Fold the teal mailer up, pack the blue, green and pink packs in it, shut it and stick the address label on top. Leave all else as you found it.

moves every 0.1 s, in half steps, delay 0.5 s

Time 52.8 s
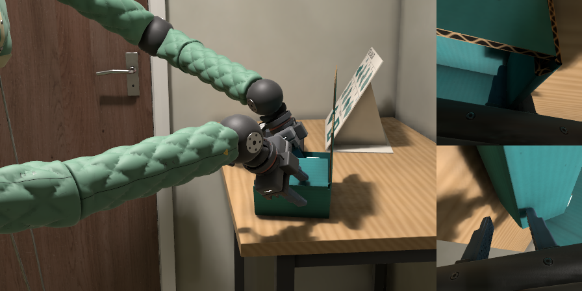C514 R539599553560564549514432572046e406567449 L552612620550586490519500598008e448533721

R499520502461500507480
R497518493458500507500e551476531
R497518493460500508490e551476531
R499518492463500508492e546478532
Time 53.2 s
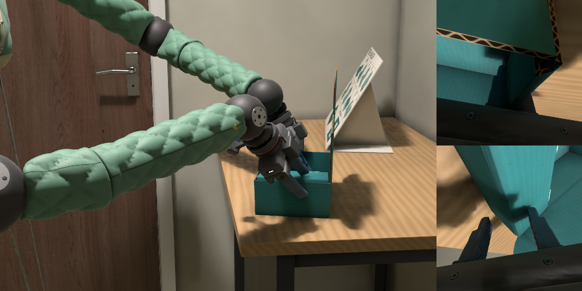C514 R541600562558574536516447584051e415567459 L552612620550586490519500598008e448533721

R496522492468500507490e537486534
R497526490474500506490
R495524489479500505494
R497526490488500504497
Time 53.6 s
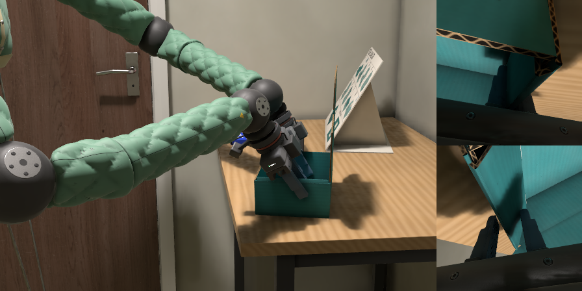C514 R541605564553584512518475595024e426563466 L552612620550586491519500598008e448534721

R496524488
R498518489
R497514490500500500486
hold
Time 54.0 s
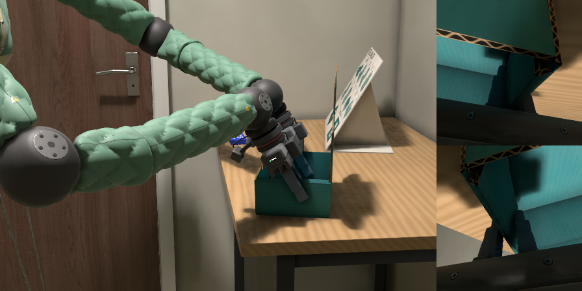C514 R541607563550586496519494598016e430561469 L552612620550586491519500598008e448534721

R499508494
hold
hold
hold
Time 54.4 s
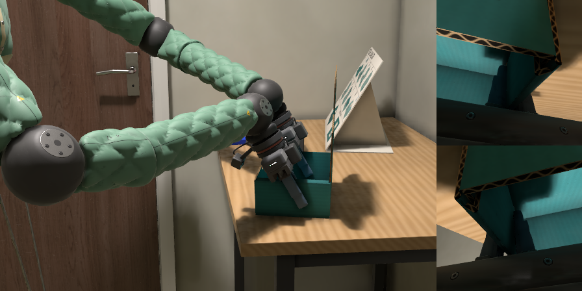C514 R541611562549587491518500598014e431561471 L552612620549586491519500598008e448534721

hold
hold
R498508496
hold
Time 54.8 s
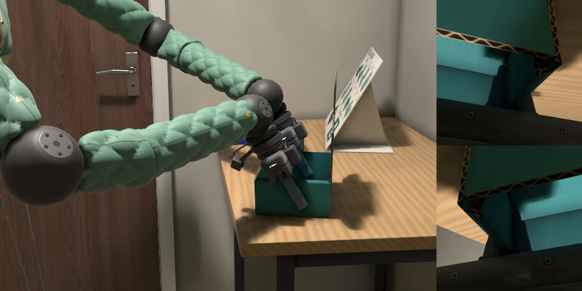C514 R541612562549586491519500598009e431561471 L552612620549586491519500598008e448534721

hold
R498508496502500501506 L496514499499500502506
L497524498
L497534498
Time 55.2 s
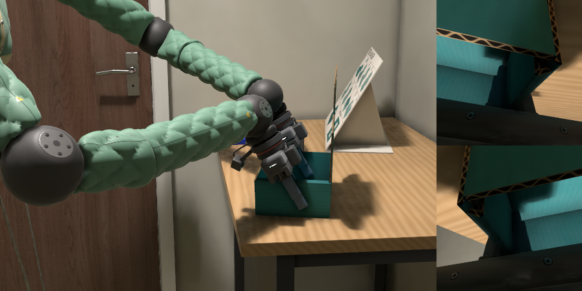C514 R541612562549586490519500598009e431561471 L552612620549586491519500598008e448534721

L497544498
L496550499
L496550499
L496548499
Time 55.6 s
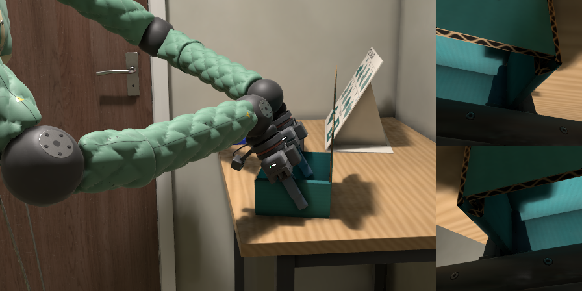C514 R541612562549586490519500598009e431561471 L552612620549586491519500598008e448534721

R498510496 L498536499498500496510
R498518496 L501516498499500494504
R498528496 L501498498e500502500
R498536496 L501494498
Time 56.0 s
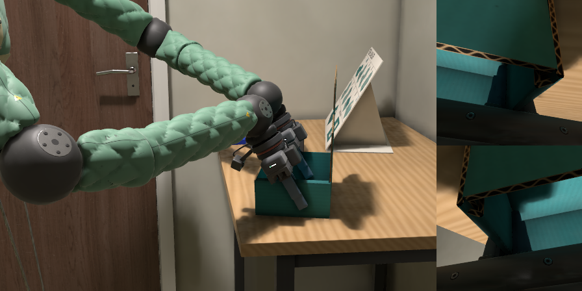C514 R541612562549586490519500598009e431561472 L552613620550586491519500598009e448535720

R497538498 L501496498
R497542498
R498542496500500497506
R501538496
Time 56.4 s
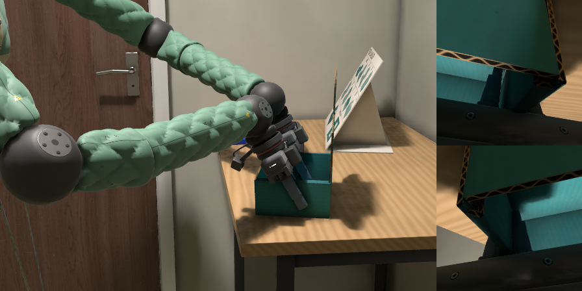C514 R541612562549586490519500598009e431561472 L551615620545589491519500598019e449535719

R501536496499500494510
R501518496500500493504e499502502
R502498497
R503494495
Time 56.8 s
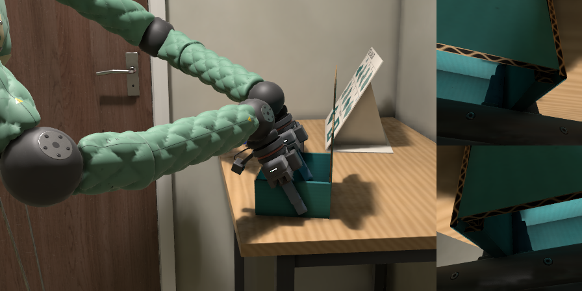C514 R540614562547588491519500598010e431562472 L551614620548587491519500598013e449534720

L498500499
hold
hold
hold
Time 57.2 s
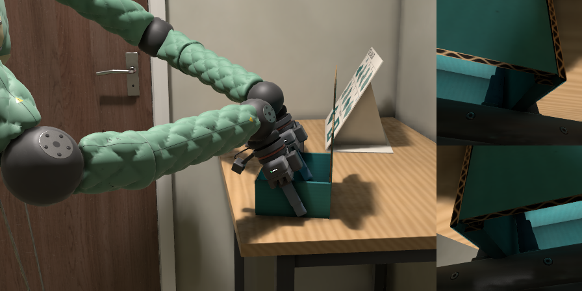C514 R540615562545589491519500598020e431562473 L551614620548587491519500598013e449534720

hold
R496498499500500497510 L496498499498500499510
R491492499 L491490499
R476464503 L476462503
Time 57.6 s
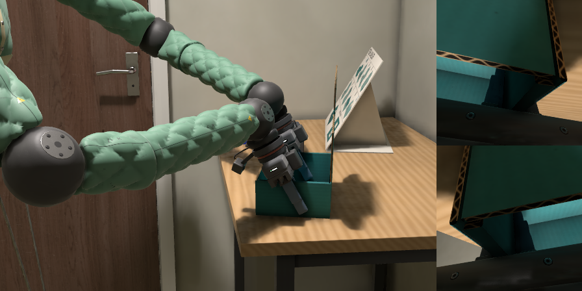C514 R541614562548587491519500598014e431561472 L551614620548587491519500598013e448534720

R461432504501498498509 L457428509
R444398507501496498500e504482473 L440396519500504500500
R436384501500488500513e506472463 L430388534503508502507
R445394484499464502500e502456435 L435410569508520506500
R460414462498440503514e495440406 L443444606510532510507
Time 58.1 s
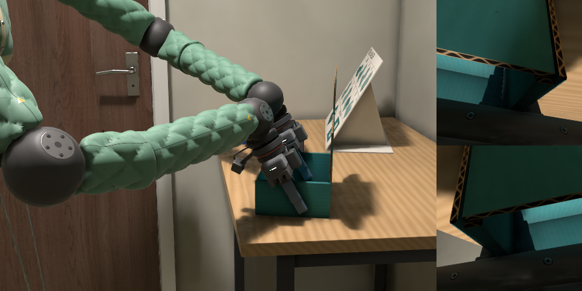C514 R540613562549587490519501598017e431561471 L551614620548587491519500598024e448534721

R478440448497426505500e490428395 L454476632512540514500
R484454442498420506514 L462490642514542515507
R488458440498418506500 L464496646514544515500
R487460442499418504514 L462498644514544515507
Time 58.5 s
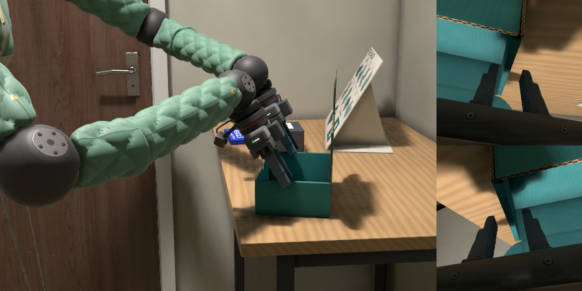C514 R530596563550586492515500599039e430558464 L541596624548587490521500598030e443525732

R485458438499416504500 L462494649514546515500
R484460440498418506512 L462494642515544513507
R484460440497422505500 L462496644515544513500
R485464445499428504507 L462496644515544513507
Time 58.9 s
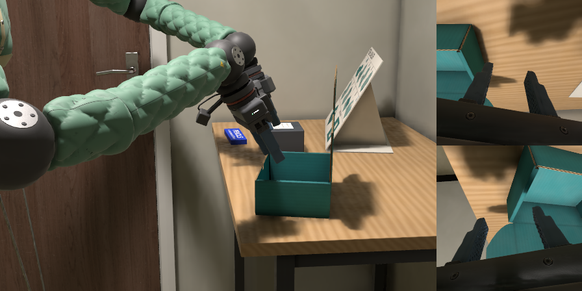C514 R524582554546588513468502595067e427545444 L531588648538591487545494589044e430507749

R487472452499440504500 L463496643514544515500
R489476463500454503500 L464494646517544514507
R492486477499474502500 L462494649517546514500
R494494491500490500500 L462498644515544513505
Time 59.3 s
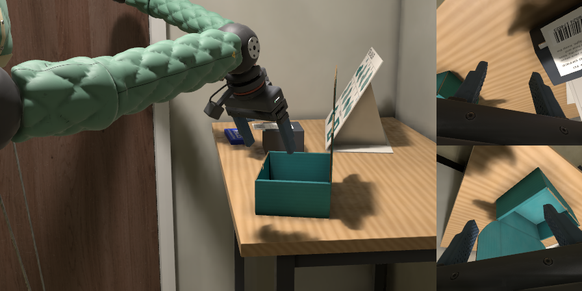C514 R521574543529590534421502562093e423530428 L523588678525596486571492569058e416494761

R497498498 L466520632514540512500
L471544611512534511500
L483560566508522506500e523520492
L491560523505508503500
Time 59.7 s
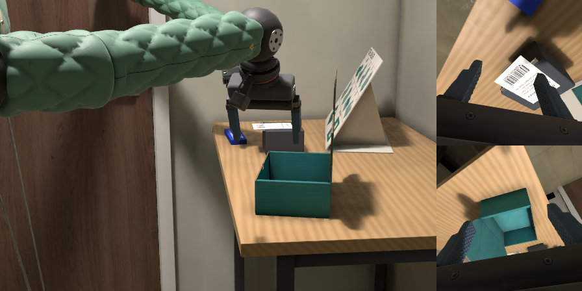C514 R519568533509590542402500520100e422521421 L515588712510599492592494540072e402483768

L498536499
hold
L498498496
hold
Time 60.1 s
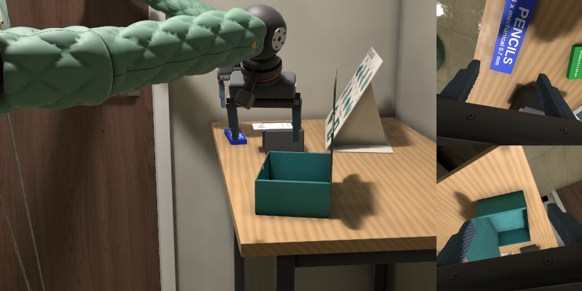C514 R519567532508591542402500518100e422521421 L510592736501600498599499516077e399481769

hold
hold
hold
L502496497
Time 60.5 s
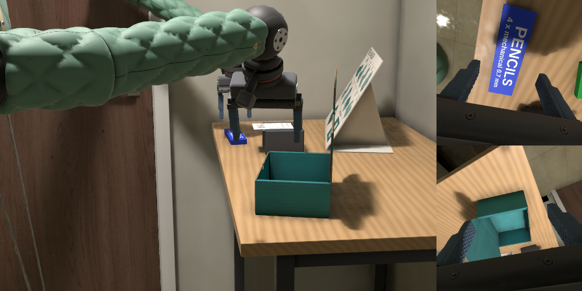C514 R519568532508591542402500519100e422521421 L509601739499600500599501512077e402483768

hold
hold
hold
L495534497
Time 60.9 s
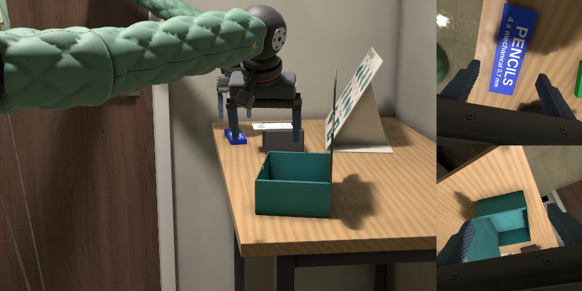C514 R519568532508591542402500519100e422521421 L509601739499600500599501512077e402483768

L495570497
L495582497
L498562499500500497469
L498534499
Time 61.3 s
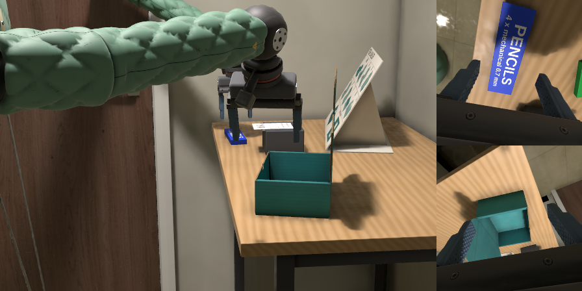C514 R519568532508591542402500519100e422521421 L509601739499600500599501512077e402483768

hold
hold
hold
hold
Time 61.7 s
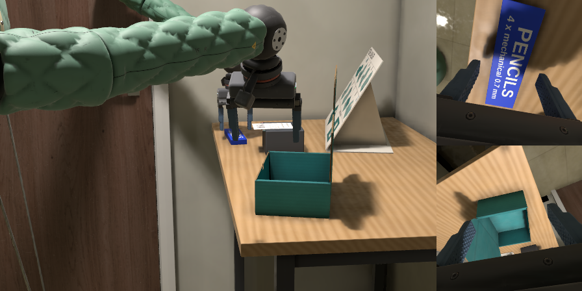C514 R519568532508591542402500519100e423521421 L509612739499600500599501512077e405488766

L498496499500500500497
hold
L498496499
L498490499
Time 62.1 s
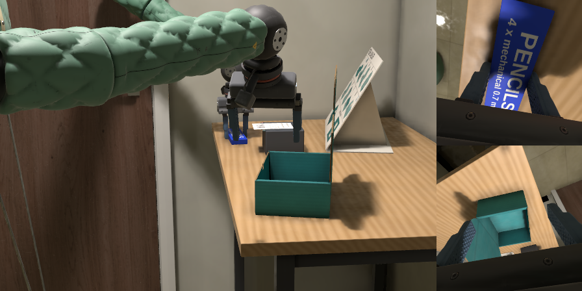C514 R519568532508591542402500519100e422521421 L509617739500600500599500512049e406490765

L498456499
L498418499
L498380496
L499370484
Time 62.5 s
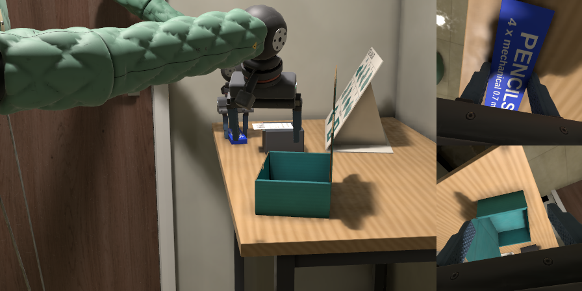C514 R519568532508591542402500519100e422521421 L509617739500600500599500512049e406490765

L509392442500504500500
L516436397500506500500
L523472367502508501500e560536476
L526490359502508501500e572542470
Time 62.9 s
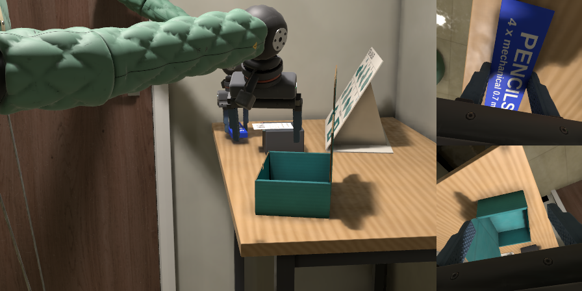C514 R519568532508591542402500519100e422521421 L509609739500600500599500512049e404487767

L525496356499510502500
L523496352497510500500
L522494357500508500500
L522494357500508500500
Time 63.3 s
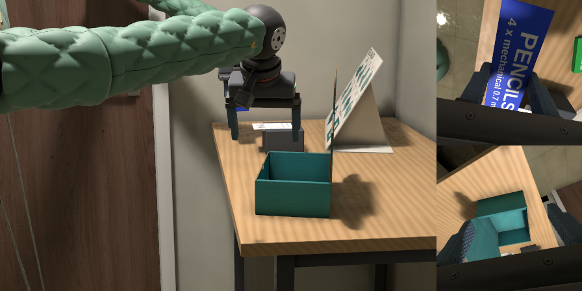C514 R518567532508591542402500519100e422521421 L511589728501600500599499510049e402482768

L523494352500510500500
L525496354498510499500e593552433
L525496356500510500500e594546429
L525496356500508500500e594546422
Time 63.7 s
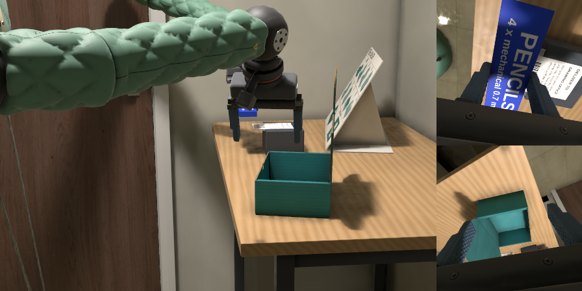C514 R519568532508591542402500519100e423521421 L516588699500600500600500504049e414489762

L523496355500508500500
L523496360500508500500
L522494357500510497500
L522494357500510497500e585540396
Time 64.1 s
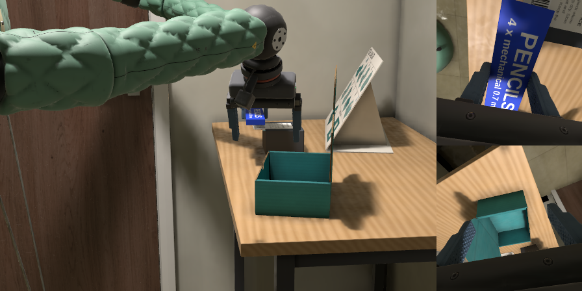C514 R519568532508591542402500519100e423521421 L521588670500600500600500497049e430499752

L523494355500510500500e586534387
L523498355500508500500e583530382
L523512367500508500500
L518530381498508499500
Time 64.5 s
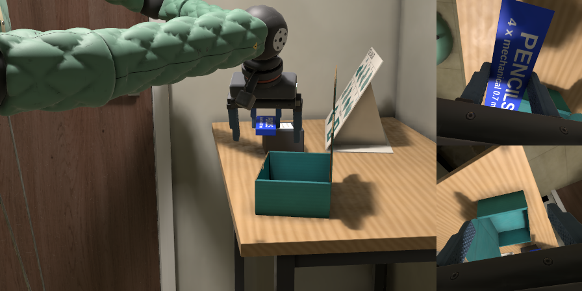C514 R519568532508591542402500519100e423521421 L527588640499600500600501491049e448508736

L510562426
L503588468
L498596496
L498588503e499538467
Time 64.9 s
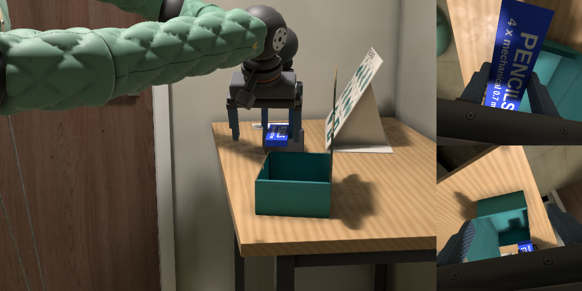C514 R519568532508591542402500519100e423521421 L533588607500600500599500484049e467516711

L498566503
L498550503501500498500
L499524502
L500506500
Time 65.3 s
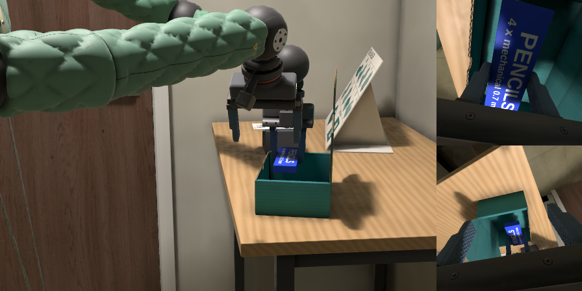C514 R519568532508590542402500518100e423521421 L535599594500600500598500481049e470522701

L499496502
hold
hold
hold
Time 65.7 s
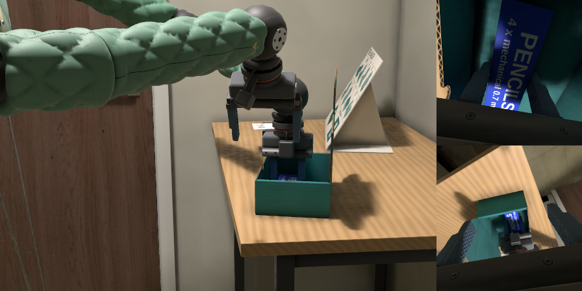C514 R519568532508590542402500519100e422521421 L535616594500600500598500481049e468529697

hold
L498496503
hold
hold
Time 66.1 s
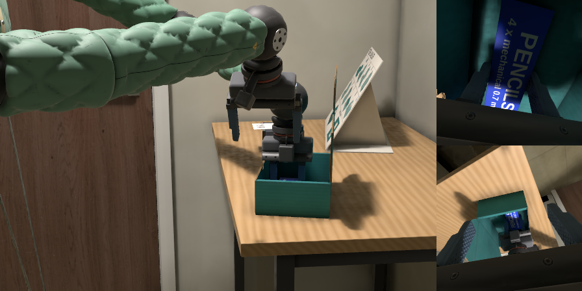C514 R519568532508590542402500519100e422521421 L535616594500600500598500481049e468529697

hold
L497498500500500500509
hold
hold
L499496502
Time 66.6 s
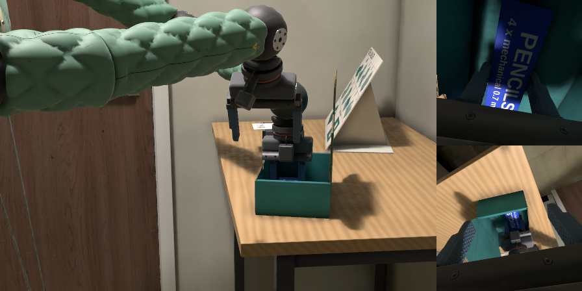C514 R519568532508590542402500519100e422521421 L535616594500600500598500481049e468529698

L499476502
L499440502
L500400507500498500500
L499376519500492500500
L502388550500478500506e500456539
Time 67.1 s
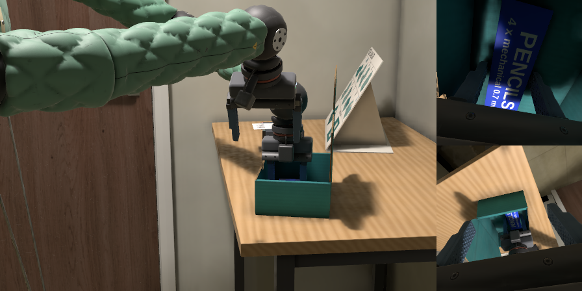C514 R519568532508590542402500519100e422521421 L535616594500600500598500481058e468529698

L505422594500458500500e479464561
L510462629499444502511e461476573
L513484646499436502500e452484576
L511496647500434500505e449488569
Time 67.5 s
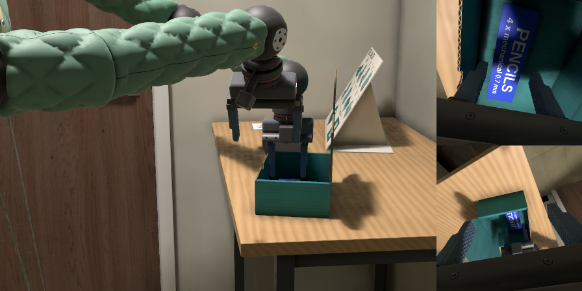C514 R519568532508590542402500519100e422521421 L535602595500600500598500482058e469525701

L511498647500434500500e447490565
L512496643500436500506e453484557
L513496646500434500500
L511494645500434500505
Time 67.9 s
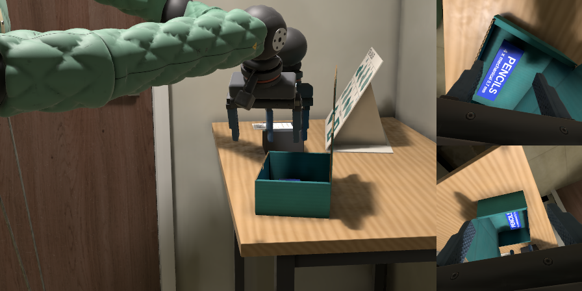C514 R519568532508590542402500519100e423521421 L537588615500600500599500513069e464516715

L513494646500434500500
L512496640500434500505
L513494646502432501500e468482531
L511494645502434501506e470480528
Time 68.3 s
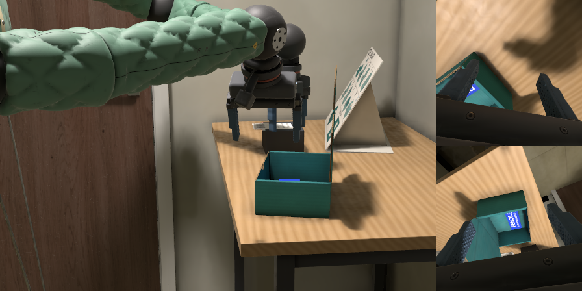C514 R519568532508591542402500519100e422521421 L540588648500600500579500561080e448511734

L514494644500436500500e474484523
L511496642500436500505e477490518
L513494646501434498500e482490515
L511494642501436498505
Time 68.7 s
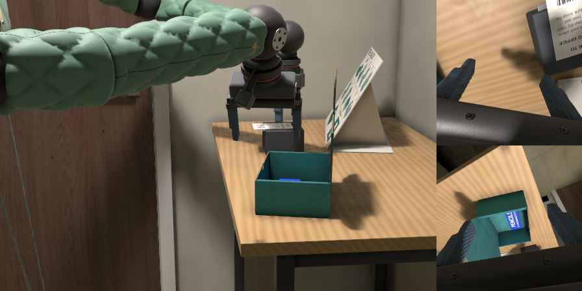C514 R519568532508591542402500519100e422521421 L543588675500600499548500588090e440508743

L511494647501434498500
L510508636500438500504
L509532619502444501500
L506554582502460501500
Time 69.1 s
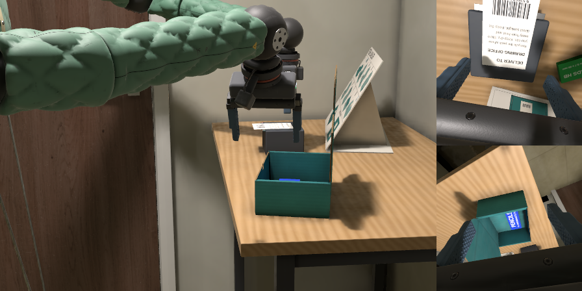C514 R519568532508591542402500519100e422521421 L546588704500600499503501600101e431503750

L502564538501482498500
L500550507501496498500
L496524495e525516481
Le522506486
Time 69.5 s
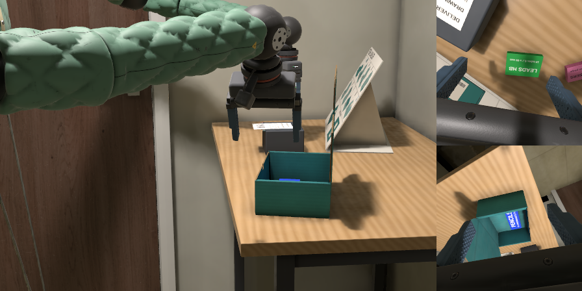C514 R519568532508591542402500519100e422521421 L549590736500600499455501589110e427501753

hold
hold
hold
L500498497
